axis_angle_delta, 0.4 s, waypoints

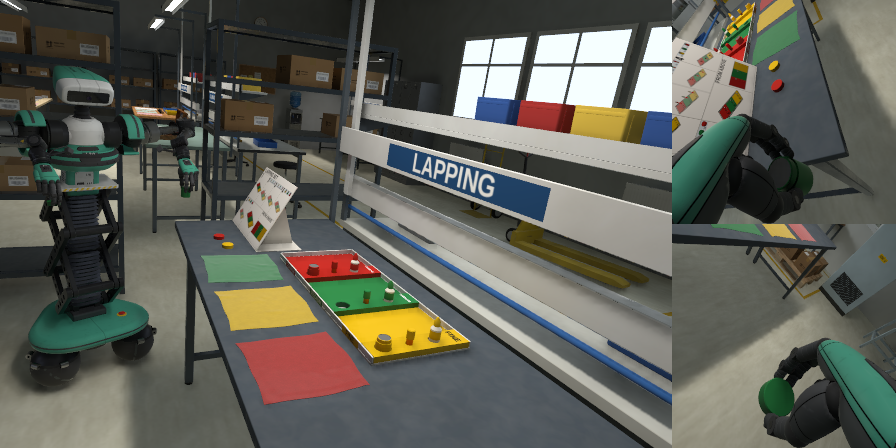R 424 -237 988, 1 1 -100, 100 -2 1, 37, tips 15 19 124, 25 72 125, 6 72 126, -10 43 56, -22 42 51. L 394 309 987, -1 -1 -100, -100 6 0, 35, tips 15 -21 124, 24 -69 125, 6 -72 125, -10 -43 56, -22 -42 51. Base. Camera 2309 -742 1491, -65 71 -27, 71 69 11

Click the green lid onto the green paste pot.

right position: 0.0 0.0 0.0; gripper: 2.2; thumb: 0.1 1.6 -0.3; index: -0.1 -0.8 -0.2; middle: 0.0 -0.6 -0.2; ring: 0.0 -0.1 0.0; little: 0.0 0.0 0.0
left position: 0.0 0.0 0.0; gripper: 2.0; thumb: 0.1 -1.3 -0.3; index: -0.1 0.6 -0.1; middle: 0.0 0.8 -0.3; ring: 0.0 0.0 0.0; little: 0.0 0.0 0.0
base: 4.1 -3.6 2.9
